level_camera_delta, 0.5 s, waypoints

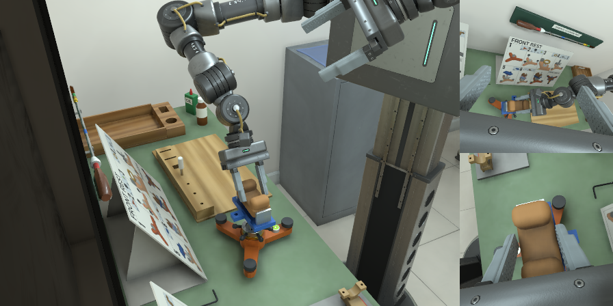R 44 663 804, 23 82 -52, -91 0 -41, 48. L 141 252 678, -82 56 10, -12 -34 93, 110. Base. Camera 843, -1 56 83, 100 2 0

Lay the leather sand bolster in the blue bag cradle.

R500512500499500499489 L500500500 B499500500
